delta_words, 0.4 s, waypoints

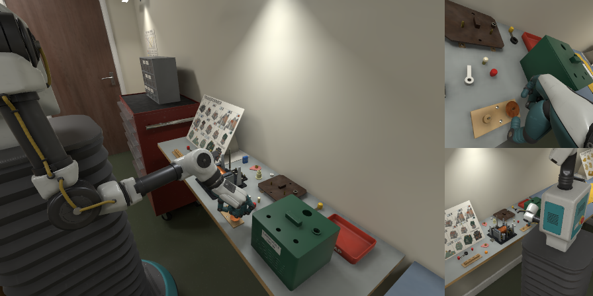R 28 497 512, 0 100 0, 97 0 -24, 25, tips 16 19 107, 16 75 107, 6 44 74, -10 40 66, -21 39 60. Base. Camera 1333, -1 44 90, 100 3 0

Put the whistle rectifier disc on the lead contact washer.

R right 1 down 23 near 2 tipaway 0 close 7t501504499i501495500m500500500r500500501l500500500 B500500500
